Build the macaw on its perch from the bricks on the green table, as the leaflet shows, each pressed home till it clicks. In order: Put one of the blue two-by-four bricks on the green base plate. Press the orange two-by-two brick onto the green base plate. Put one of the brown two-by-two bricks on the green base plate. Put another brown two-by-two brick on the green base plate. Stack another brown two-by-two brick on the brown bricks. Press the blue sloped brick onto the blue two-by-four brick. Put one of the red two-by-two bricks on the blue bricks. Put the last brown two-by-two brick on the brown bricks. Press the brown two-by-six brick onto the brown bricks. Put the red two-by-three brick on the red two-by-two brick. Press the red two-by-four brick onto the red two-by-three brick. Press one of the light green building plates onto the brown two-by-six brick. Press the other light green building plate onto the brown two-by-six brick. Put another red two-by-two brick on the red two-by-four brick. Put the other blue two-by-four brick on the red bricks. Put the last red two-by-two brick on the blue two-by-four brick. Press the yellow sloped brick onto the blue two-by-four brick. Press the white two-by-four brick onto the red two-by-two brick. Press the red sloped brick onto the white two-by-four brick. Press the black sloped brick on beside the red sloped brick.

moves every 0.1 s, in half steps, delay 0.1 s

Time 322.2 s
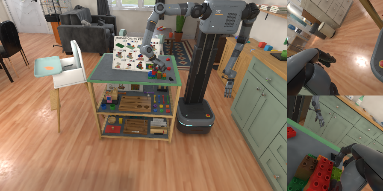C536 R535661558503600507598498481017t517523607i526569608m506544566r487542557e531552611 L724746601514597481553509584096t517513622i529394623m506393625r482393621e737613644

Rm500500505r500499505
Rm500500506r500499505
Ri500501501m500500506r500499506
Rm500500504r500499505
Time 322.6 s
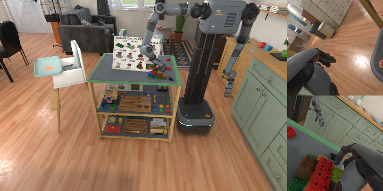C536 R535661558503600507598499481025t517518607i527574608m506544571r487541562e531552611 L724746601514597481553509584096t517513622i529394623m506393625r482393621e737613644

Rm500500503
R500496500
R497486501
R491478499
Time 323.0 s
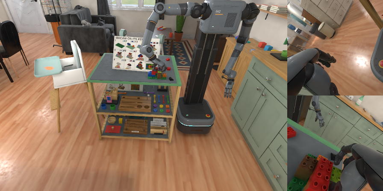C536 R535660558503600507598499481025t517518607i527575609m506544574r487540566e531552611 L724746601514597481553509584096t517513622i529394623m506393625r482393621e737613644

R476482501492500502500
R462492500487500506500
R473508502490500505500
R490518501
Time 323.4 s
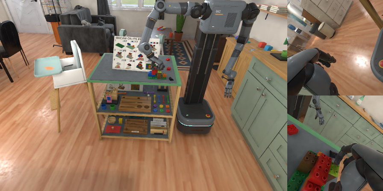C536 R529657558500600501598500481025t517517607i527575609m506544575r487540566e531548612 L724746601514597481553509584096t517513622i529394623m506393625r482393621e737613644

R500522500
R500522500
R497524501
R496526500i500503503
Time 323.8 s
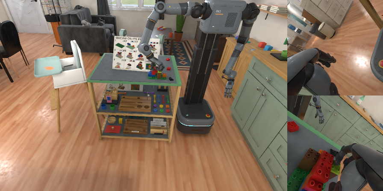C536 R530659558501600500598499481024t517517607i526572606m506544575r487540566e531550612 L725746602514597481553509584096t517513622i529394623m506393625r482393621e737613644

R494524501
R494520501i500504506
R494506501i500505506
R494494501i500505507
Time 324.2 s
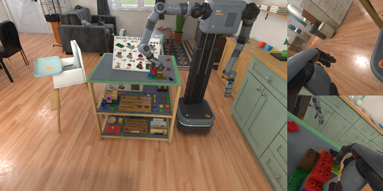C536 R530659558502600500598498481024t517517607i526572606m506544575r487540566e531552612 L725746602514597481553509584096t517513622i529394623m506393625r482393621e737613644

R490494501i500505505
R486498500
R488512500
R496524500
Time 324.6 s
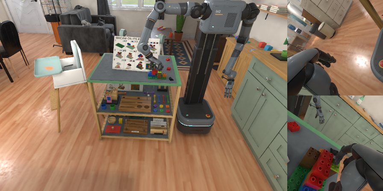C536 R527658558501600500598499481027t517517607i527577612m506544575r487540566e531549612 L724746601514597481553509584096t517513622i529394623m506393625r482393621e737613644

R499528502i500501500
R498526503i500500501
R496526502i500500501
R495520504
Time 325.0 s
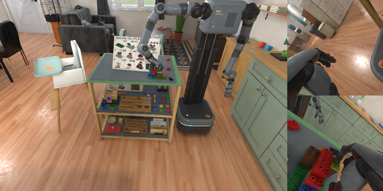C536 R528660557502600500598498481026t517517607i527576608m506544575r487540566e531552612 L725746602514597481553509584096t517513622i529394623m506393625r482393621e737613644

R495504504
R495488504i500500503
R498470503
R501458503
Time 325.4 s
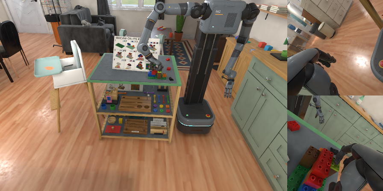C536 R527658557501600501598499481026t517517607i527577611m506544575r487540566e531550612 L724746601514597481553509584096t517513622i529394623m506393625r482393621e737613644

R502470501i500499499
Ri500499498
R499500497
hold
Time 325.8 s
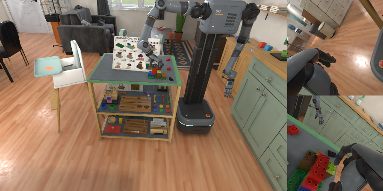C536 R527653558500600500598500481025t517517607i527575609m506544575r487540566e531544612 L725746602514597481553509584096t517513622i529394623m506393625r482393621e737613644

hold
hold
R502498501
hold
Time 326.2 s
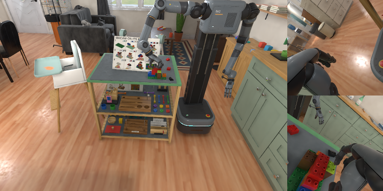C536 R527653558500600500598500481025t517517607i527575609m506544575r487540566e531544612 L724746601514597481553509584096t517513622i529394623m506393625r482393621e737613644

hold
hold
R502488501
R500476500500504500500
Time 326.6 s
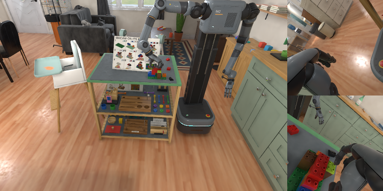C536 R527653558500600500598500481025t517517607i527575609m506544575r487540566e531544612 L724746601514597481553509584096t517513622i529394623m506393625r482393621e737613644

R487484487496518502500
R478502472492536505500
R473512450487550509500
R474516432485556512500
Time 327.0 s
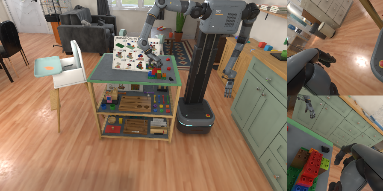C536 R524651553497600497593502463025t517517607i527575609m506544575r487540566e532541612 L724746601514597481553509584096t517513622i529394623m506393625r482393621e737613644

R482510420486558515500
R489500415485560517500
R494490416485564517500
R496484424488566516500
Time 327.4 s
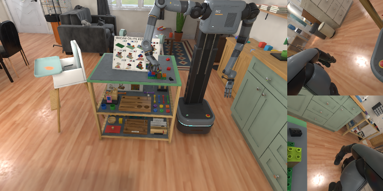C536 R520652536484598491568505427025t517517607i527575609m506544575r487540566e532541612 L724746601514597481553509584096t517513622i529394623m506393625r482393621e737613644

R497478441493562515500
R498478461497556512500
R501472472500558512500
R503458483501568513500e498530537
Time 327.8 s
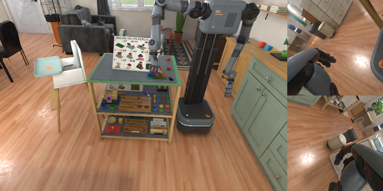C536 R519648525472596498530506405025t517517607i527575609m506544575r487540566e532541614 L724746601514597481553509584096t517513622i529394623m506393625r482393621e737613644

R510444495503574514500e500512523
R513434513507570511500e502488508
R510424525509564508500e503484511
R504420538511556505500e501502532
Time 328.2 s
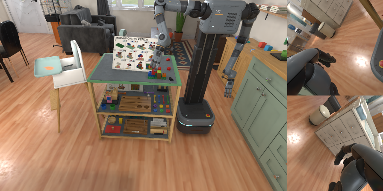C536 R521636527468593517479511403025t517517607i527575609m506544575r487540566e532542619 L724746602514597481553509584096t517513622i529394623m506393625r482393621e737613644

R492414550514546500500e504534547
R481410561516536493500e507552564
R473410570516528486500e511560566
R465416575513520482500e517556563
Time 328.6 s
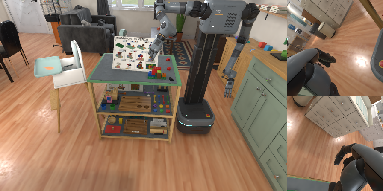C536 R519618538479591535450520416025t517517607i527575609m506544575r487540566e533549630 L724746601514597481553509584096t517513622i529394623m506393625r482393621e737613644

R457420579508512479500e524566560
R452428583502504475500e530562561
R450438591494498475500
R447444599489494476500
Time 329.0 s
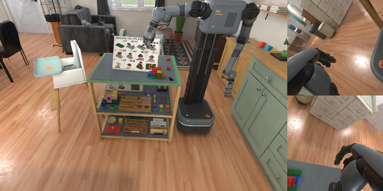C536 R511602555497593538450531419025t517517607i527575609m506544575r487540566e538562644 L724746601514597481553509584096t517513622i529394623m506393625r482393621e737613644

R448452602484492480500
R451462604477490483500
R454472608474488489500
R459482611472488492500
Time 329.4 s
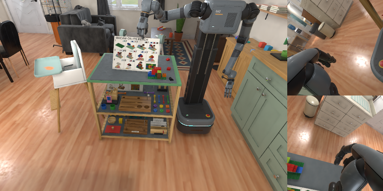C536 R501592576507597523460524412025t517517607i527575609m506544575r487540566e547572656 L724746601514597481553509584096t517513622i529394623m506393625r482393621e737613644

R465490613472490496500
R473496615473492502500e558532539
R479504619473492505500
R487512619476492508500
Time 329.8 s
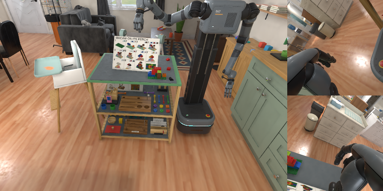C536 R493590600507600502467504406025t517517607i527575609m506544575r487540566e560581665 L724746601514597481553509584096t517513622i529394623m506393625r482393621e737613644

R492520618476494511500
R498526617478494512500
R504534614482494514500
R509544610485496517500
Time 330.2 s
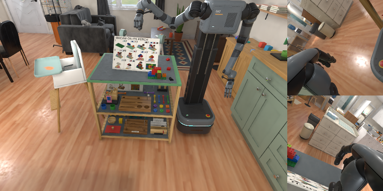C536 R492595624499599484472485405025t517517607i527575609m506544575r487540566e573588670 L724746601514597481553509584096t517513622i529394623m506393625r482393621e737613644

R513558603489494517500
R515572592492492516500
R517586579499490513500
R517598560504486509500
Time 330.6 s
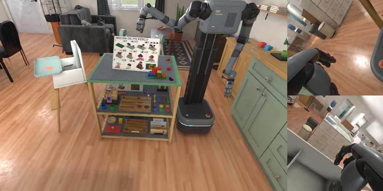C536 R494608645487596475479473406025t517517607i527575609m506544575r487540566e584593671 L724746601514597481553509584096t517513622i529394623m506393625r482393621e737613644

R514608542508482505500
R513612525513480501500
R514610509518476497500
R514608500520470494500e482498496
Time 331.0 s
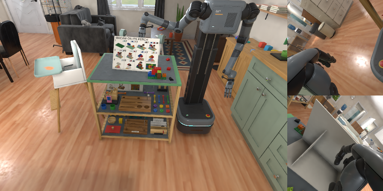C536 R497632654487597480493479403025t517517607i527575609m506544575r487540566e587597669 L724746601514597481553509584096t517513622i529394623m506393625r482393621e737613644

R517604496520468491500
R519596496520468491500
R522584495519470493500
R519566496516474493500
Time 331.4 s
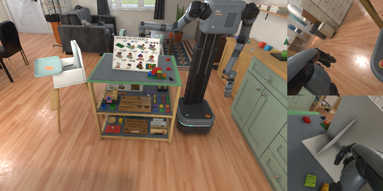C536 R501654653496600492516493402025t517517607i527575609m506544575r487540566e582597667 L724746601514597481553509584096t517513622i529394623m506393625r482393621e737613644

R517548499513478494500
R510530499509486496500
R506516499504492498500
R503508499
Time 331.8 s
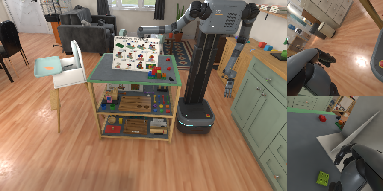C536 R504663653500600500529500404025t517517607i527575609m506544575r487540566e579597665 L724746601514597481553509584096t517513622i529394623m506393625r482393621e737613644

hold
hold
R500498500
R500502500500504500500
R503510499500508500500
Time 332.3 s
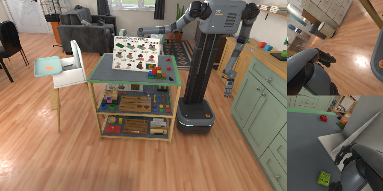C536 R504664653500600500529500404025t517517607i527575609m506544575r487540566e578597665 L724746601514597481553509584096t517513622i529394623m506393625r482393621e737613644

R504522498500512500500
R504536498500514500500
R504546498500512500500
R503548499
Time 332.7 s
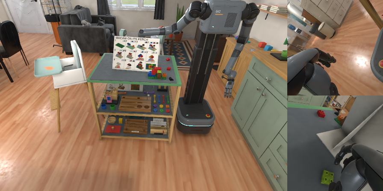C536 R505670653500600499521499402025t517517607i527575609m506544575r487540566e580599664 L724746601514597481553509584096t517513622i529394623m506393625r482393621e737613644

R501540498502502501500
R500530500
R500518500
hold
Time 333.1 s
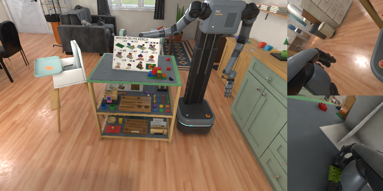C536 R505677653500600500519500402025t517517607i527575608m506544575r487540566e579601661 L724746601514597481553509584096t517513622i529394623m506393625r482393621e737613644

hold
Ri500501501
hold
Rt500505500i500496501
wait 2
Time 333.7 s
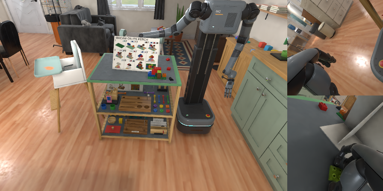C536 R505678653500600500519500402024t517518607i526574608m506544575r487540566e578601661 L725746601514597481553509584096t517513622i529394623m506393625r482393621e737613644

Rt500502500i500495500
Rt500502500
Ri500495500
Rt500502501i500496501
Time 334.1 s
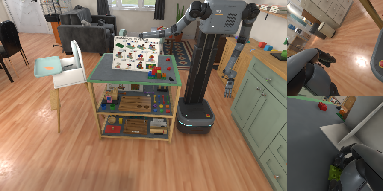C536 R505678652500600500519500402018t517523607i526570608m506544575r487540566e578601661 L725746601514597481553509584096t517513622i529394623m506393625r482393621e737613644

Rt500503501i500496501
Rt500499500i500500501
Rt500501499i500498499m500500499r500500499
Rt500502499i500497499m500500497r500500497
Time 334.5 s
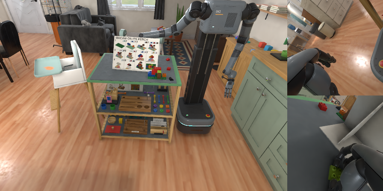C536 R505677652500600500519500402016t517524608i526569609m506544575r487540566e578601661 L725746601514597481553509584096t517513622i529394623m506393625r482393621e737613644

Rt500503499i500496499
R501504503m500500497r500500497
Rm500500497r500500497
Rm500500497r500500497
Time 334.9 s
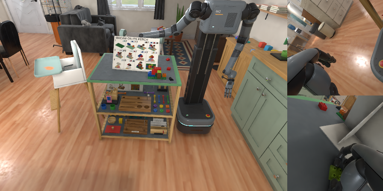C536 R505678652500600500519500402015t517525607i526568608m506544571r487540563e578601661 L724746601514597481553509584096t517513622i529394623m506393625r482393621e737613644

Rm500500497r500500497
Ri500496500m500500497r500501498
Rm500500497r500501498
R501502503
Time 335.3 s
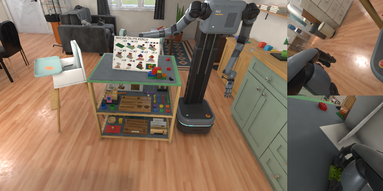C536 R505678652500600500519500402015t517525607i526568608m506544567r487541559e578601661 L725746601514597481553509584096t517513622i529394623m506393625r482393621e737613644

R501498503
R501492503
R499486502t501503499i500495498m500501499r500501499
R500484500
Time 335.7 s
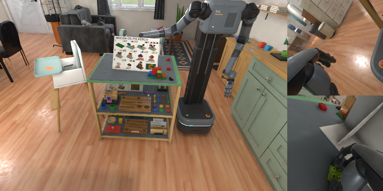C536 R505676653500600500519500402014t517525607i526567609m506544566r487541558e579601661 L724746601514597481553509584096t517513622i529394623m506393625r482393621e737613644

R500484500
R500480500
R500472500
R499458502
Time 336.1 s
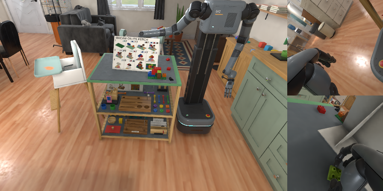C536 R505672653500600500519500402015t518525607i526567609m506545565r487542558e580600663 L724746601514597481553509584096t517513622i529394623m506393625r482393621e737613644

R500444504
R495432511
R490422520
R486412529498504499500
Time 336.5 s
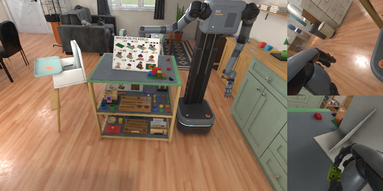C536 R505660654500600500519500402015t518525607i526567609m506545565r487542558e582598666 L724746601514597481553509584096t517513622i529394623m506393625r482393621e737613644

R485410535498510499500
R482406536500516500500
R484406533500522500500
R484408530500528500500
